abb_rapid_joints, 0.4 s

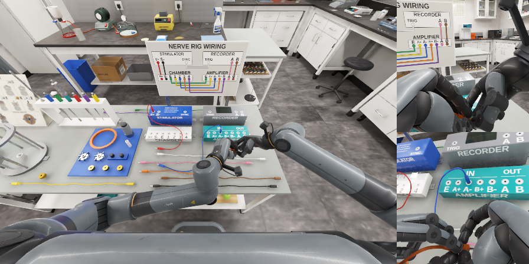R joints 0 67 -22 129 77 -57 65, 425 -164 129, -38 70 -60, 84 -1 -54, 0, tips 16 34 107, 25 56 109, 6 45 63, -14 43 57. L joints 19 23 -72 114 -29 -56 105, 422 -154 154, 23 -63 -75, -96 -2 -28, 1, tips 16 -38 123, 24 -53 124, 6 -57 124, -13 -42 57. Torso joints 714. Base. Head 0 52. Camera 125 0 662, 62 0 -79, 0 -100 0
T_ROB_R: MoveAbsJ [0.5,66.9,-21.9,128.6,77.0,-57.0,64.9], vmax, fine, tool0;
T_ROB_R: g_MoveTo 0.3;
T_ROB_R: Set_thumb [15.8,33.9,106.5];
T_ROB_R: Set_index [24.8,56.2,109.5];
T_ROB_R: Set_middle [5.6,45.2,63.0];
T_ROB_R: Set_ring [-13.5,42.7,56.7];
T_ROB_L: MoveAbsJ [19.0,22.9,-72.5,114.3,-29.5,-56.5,104.7], vmax, fine, tool0;
T_ROB_L: g_MoveTo 0.6;
T_ROB_L: Set_thumb [15.8,-37.7,122.6];
T_ROB_L: Set_index [24.0,-52.8,123.6];
T_ROB_L: Set_middle [5.6,-56.8,124.4];
T_ROB_L: Set_ring [-13.5,-41.9,57.3];
Set_torso [714.1];
Set_base [0.0,0.0,0.0];
Set_head [0.0,51.9];

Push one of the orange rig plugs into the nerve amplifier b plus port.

T_ROB_R: MoveAbsJ [0.4,66.9,-21.9,128.7,76.9,-57.0,64.9], vmax, fine, tool0;
T_ROB_R: g_MoveTo 9.8;
T_ROB_R: Set_thumb [16.8,26.3,107.1];
T_ROB_R: Set_index [25.9,64.7,108.2];
T_ROB_R: Set_middle [5.6,44.2,68.0];
T_ROB_R: Set_ring [-13.5,41.7,60.7];
T_ROB_L: MoveAbsJ [19.0,22.8,-72.4,114.2,-29.6,-56.5,104.7], vmax, fine, tool0;
T_ROB_L: g_MoveTo 0.0;
T_ROB_L: Set_thumb [18.8,-57.8,115.7];
T_ROB_L: Set_index [23.0,-44.8,120.7];
T_ROB_L: Set_middle [5.6,-45.8,119.4];
T_ROB_L: Set_ring [-13.4,-42.5,56.7];
